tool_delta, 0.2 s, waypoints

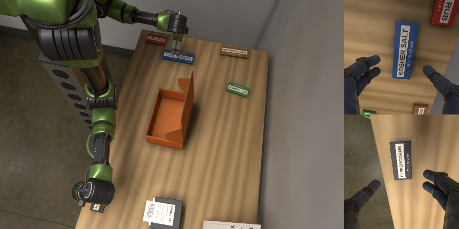R -274 1096 156, 0 100 0, 98 0 -21, 73, tips 0 -46 145, 12 45 147, -12 45 146. L 56 1096 892, 0 100 0, 20 0 98, 73, tips 0 46 145, 12 -45 147, -12 -45 147. Base. Camera 1200, 2 91 42, 100 -2 0

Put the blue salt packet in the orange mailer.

R499498500498499500501t500500500i500500500m500499500 L502499499500499500501t500500500i500500500m500500500 B510502500
